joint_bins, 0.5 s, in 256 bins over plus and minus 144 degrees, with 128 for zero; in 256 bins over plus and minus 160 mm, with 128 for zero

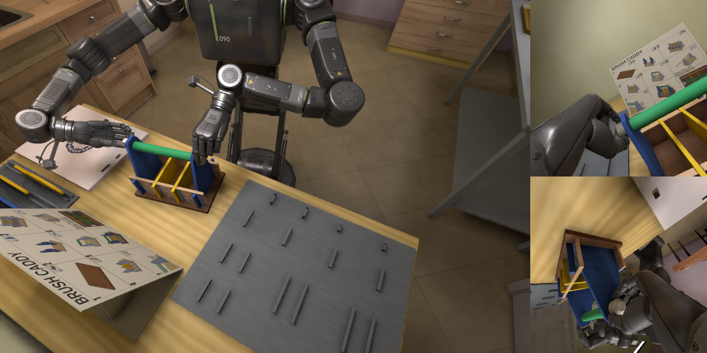R joints 59 51 -57 64 133 -103 131, 462 -247 174, 7 100 1, -69 6 -72, 25, tips 14 25 125, 22 64 126, 4 66 125, -12 60 122, -28 62 109. L joints 68 26 -81 121 11 -86 86, 477 -9 185, 41 -17 -90, -91 6 -42, 14, tips 15 -25 124, 15 -64 125, 7 -45 63, -10 -43 56, -22 -42 51. Torso joints 346. Base. Camera 868 255 720, -56 -12 -82, -19 98 -1

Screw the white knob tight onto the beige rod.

117 140 135 150 120 157 101 104 128 122 128 128 135 128 128 133 128 128 138 128 128 137 128 128 128 128 128 128 128 128 1 128 128 128 128 128 128 128 128 128 128 128 128 128 128 128 128 128 128 128
